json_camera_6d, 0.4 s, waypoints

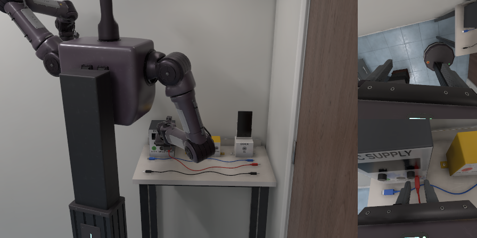R -49 145 1917, 4 49 87, 100 0 -5, 29. L -507 -232 1825, 2 94 35, 94 11 -34, 110. Base. Camera 874, -1 -94 -35
{"right": {"position": [-0.049, 0.145, 1.917], "rotation": [0.025, -0.870, 0.492, 0.999, 0.000, -0.051], "gripper": 0.029}, "left": {"position": [-0.507, -0.232, 1.825], "rotation": [0.354, -0.335, 0.873, 0.935, 0.110, -0.337], "gripper": 0.110}, "base": [0.000, 0.000, 0.000]}

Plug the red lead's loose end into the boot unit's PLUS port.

{"right": {"position": [-0.029, 0.124, 1.887], "rotation": [0.125, -0.869, 0.479, 0.984, 0.046, -0.173], "gripper": 0.029}, "left": {"position": [-0.506, -0.232, 1.827], "rotation": [0.354, -0.335, 0.873, 0.935, 0.111, -0.337], "gripper": 0.110}, "base": [0.000, 0.000, 0.001]}
